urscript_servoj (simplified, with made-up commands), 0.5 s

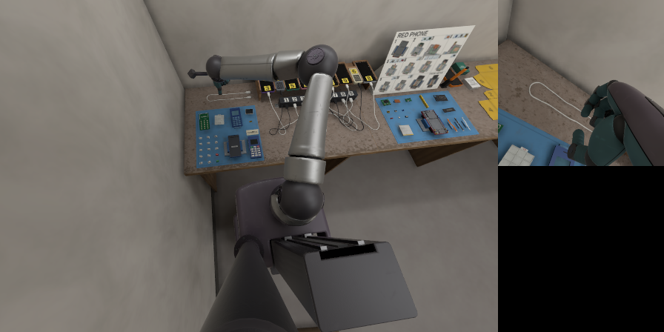R joints 15 69 66 82 77 -56 -103, 670 204 153, 0 0 -100, 100 -4 0, 10, tips 18 29 107, 17 65 108, 6 43 74, -10 40 66, -21 39 59. Torso joints 733. Base. Camera -1 147 793, 36 -5 -93, -13 -99 0
servoj([0.2703, 1.1996, 1.1481, 1.4291, 1.3486, -0.9845, -1.7931])
rq_move(228)
set_thumb([0.018, 0.029, 0.107])
set_index([0.017, 0.065, 0.108])
set_middle([0.006, 0.043, 0.074])
set_ring([-0.010, 0.040, 0.066])
set_little([-0.021, 0.039, 0.059])
set_torso([0.733])
set_base([0.000, 0.000, 0.0000])

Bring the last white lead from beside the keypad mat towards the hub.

servoj([0.1927, 1.2680, 1.1149, 1.3118, 1.3320, -0.9730, -1.8083])
set_thumb([0.017, 0.029, 0.107])
set_index([0.017, 0.064, 0.108])
set_ring([-0.010, 0.040, 0.065])
